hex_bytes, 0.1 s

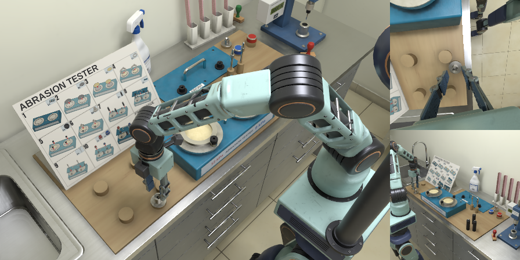R -98 913 549, 1 100 0, 81 -1 -59, 40. Base. Camera 1002, 1 76 65, 100 -1 0

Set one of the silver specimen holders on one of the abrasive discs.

7FE7FD870800800800B56800800800
